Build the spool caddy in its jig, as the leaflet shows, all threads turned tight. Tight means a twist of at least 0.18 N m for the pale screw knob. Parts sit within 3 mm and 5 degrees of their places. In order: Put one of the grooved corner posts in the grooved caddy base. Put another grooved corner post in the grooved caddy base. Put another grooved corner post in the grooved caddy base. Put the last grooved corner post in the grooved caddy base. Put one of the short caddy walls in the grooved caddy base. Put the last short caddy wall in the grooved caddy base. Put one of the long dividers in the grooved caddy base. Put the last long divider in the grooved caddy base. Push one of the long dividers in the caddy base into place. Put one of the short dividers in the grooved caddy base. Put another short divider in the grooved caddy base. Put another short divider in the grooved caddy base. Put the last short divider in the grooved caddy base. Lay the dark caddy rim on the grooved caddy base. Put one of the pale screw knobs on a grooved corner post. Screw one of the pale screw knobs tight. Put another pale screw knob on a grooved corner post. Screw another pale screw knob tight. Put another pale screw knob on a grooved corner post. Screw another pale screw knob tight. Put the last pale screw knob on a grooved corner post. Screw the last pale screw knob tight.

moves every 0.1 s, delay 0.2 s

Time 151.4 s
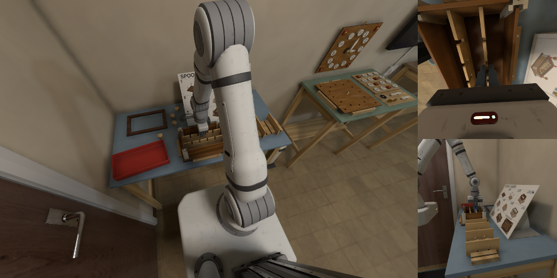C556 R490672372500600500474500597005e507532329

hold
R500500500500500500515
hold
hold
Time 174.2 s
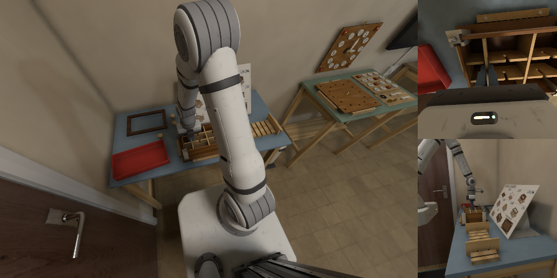C556 R476672362500600499597500526005e499531324

hold
R500501500500500500513
hold
hold
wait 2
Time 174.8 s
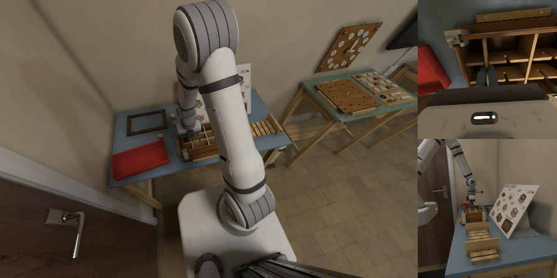C556 R476672362500600499597500526013e498532325

hold
hold
hold
R500498500
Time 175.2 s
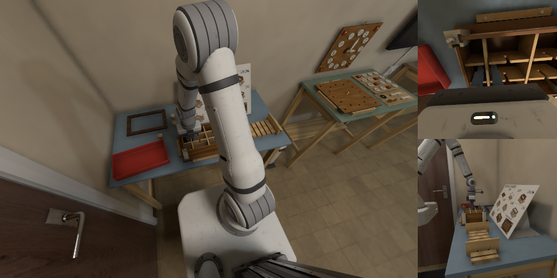C556 R476672362500600499597500526018e498532325

R500491500
R500482500
R501475500
R502473500
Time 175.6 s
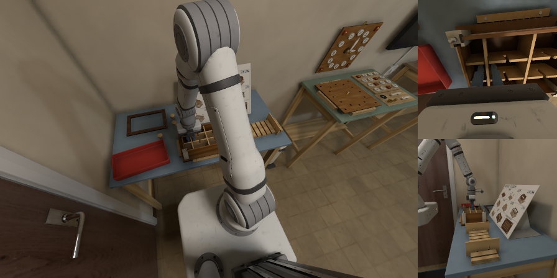C556 R476668362500600499597500526018e500530322

R507478502
R515485504
R526492507
R536495511
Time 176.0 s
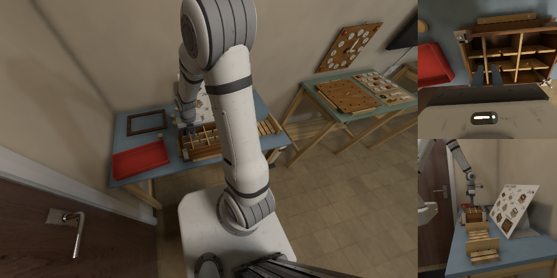C556 R481660363500600499597500526018e505525317

R545497513
R551497514
R553497515
R554496515
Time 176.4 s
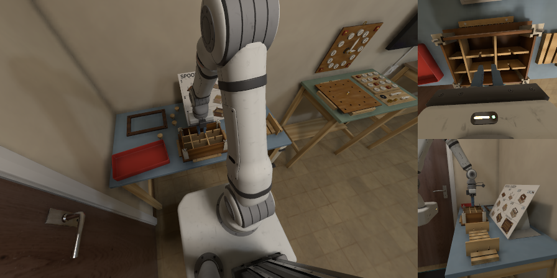C556 R496659368500600499597501526018e513524317

R554496515
R554496515
R554496516
R554496516
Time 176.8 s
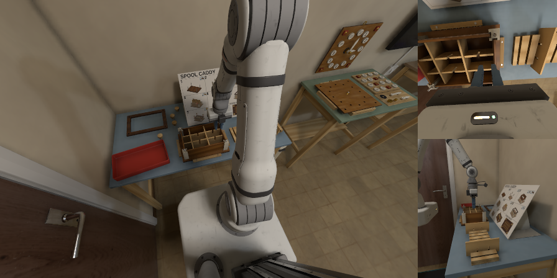C556 R518657374499600499597501526018e523524319

R554497515
R552497515
R546497514
R539498511
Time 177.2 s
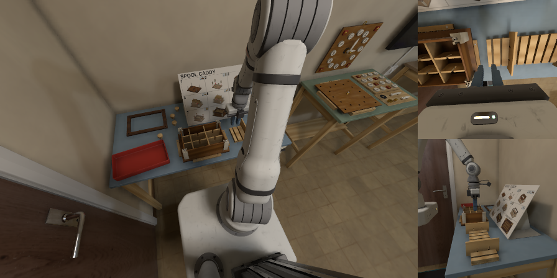C556 R541656381499600499597501526018e533525322

R528503508
R519508505
R510513503
R504516501
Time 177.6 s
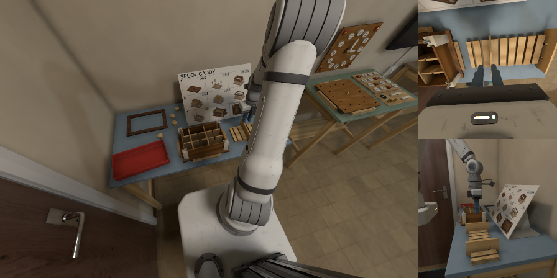C556 R551657383500600499597501526018e539528325

R500513500
R499508500
hold
R500500500500501500500
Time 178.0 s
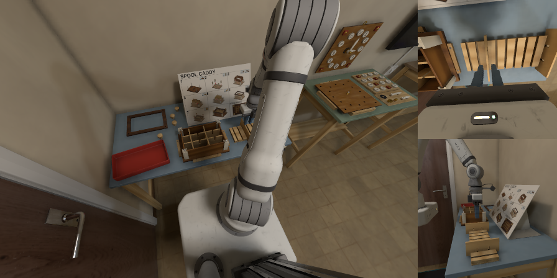C556 R552662384500600499597500526018e540530328

hold
R500500500
hold
R500504500
